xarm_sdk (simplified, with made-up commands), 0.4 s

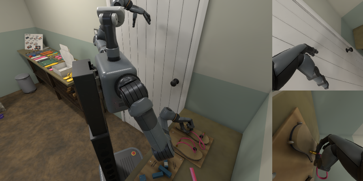R 482 -212 40, 16 -74 -65, 99 11 13, 0, tips 17 36 108, 24 53 110, 6 45 63, -14 43 56. L 353 372 660, 27 19 -95, -91 37 -19, 96, tips 17 13 122, 29 -106 123, 6 -107 125, -18 -107 121. Base. Camera -68 -663 848, 27 77 -58, 94 -35 -3
right.set_servo_cartesian([481.7, -211.8, 39.9, 168.8, 48.8, 87.7])
right.set_gripper_position(0)
right.move_thumb(17.5, 35.6, 108.2)
right.move_index(24.5, 53.4, 109.5)
right.move_middle(5.6, 45.0, 63.4)
right.move_ring(-13.6, 43.0, 56.5)
left.set_servo_cartesian([353.4, 371.5, 659.5, -168.9, 15.6, -108.9])
left.set_gripper_position(850)
left.move_thumb(16.9, 12.7, 121.9)
left.move_index(29.1, -106.0, 123.5)
left.move_middle(5.6, -106.9, 124.6)
left.move_ring(-18.0, -107.0, 121.0)
base.move(0.0, 0.0, 0.0)

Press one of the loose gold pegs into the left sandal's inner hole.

right.set_servo_cartesian([481.1, -210.5, 38.3, 168.7, 48.8, 87.6])
right.move_thumb(17.6, 40.4, 105.8)
right.move_index(24.0, 48.8, 107.1)
right.move_middle(5.6, 43.9, 65.8)
right.move_ring(-13.6, 42.0, 58.0)
left.set_servo_cartesian([353.5, 371.5, 659.5, -168.9, 15.6, -108.8])
